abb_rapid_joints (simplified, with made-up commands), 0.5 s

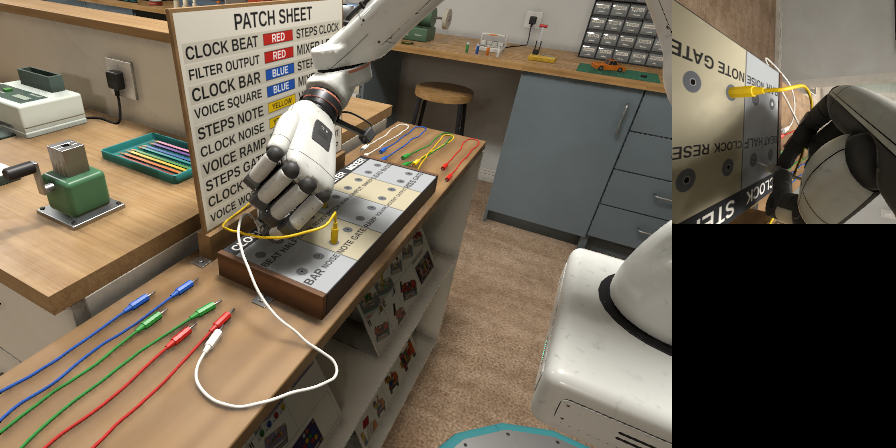R joints 7 29 105 -100 -85 17, 595 135 66, 46 46 -76, -71 70 0, 0, tips 25 52 155, 26 77 157, 9 64 90, -15 61 81, -31 59 73. Torso joints 459. Base. Camera 234 579 421, 40 -76 -51, -87 -50 6
MoveAbsJ [7.3,29.1,105.4,-100.1,-85.3,16.8], v10, fine, tool0;
g_MoveTo 0.0;
Set_thumb [24.9,52.4,154.7];
Set_index [26.3,77.3,157.4];
Set_middle [9.5,64.0,90.0];
Set_ring [-14.6,60.9,80.7];
Set_little [-31.1,59.1,73.2];
Set_torso [459.1];
Set_base [0.0,0.0,0.0];

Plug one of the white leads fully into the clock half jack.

MoveAbsJ [7.8,28.9,105.8,-100.2,-85.5,16.4], v20, fine, tool0;
g_MoveTo 0.4;
Set_thumb [27.0,58.4,152.2];
Set_index [26.7,73.3,155.4];
Set_middle [9.0,64.0,89.4];
Set_ring [-14.8,60.9,80.6];
Set_little [-30.6,58.9,73.0];
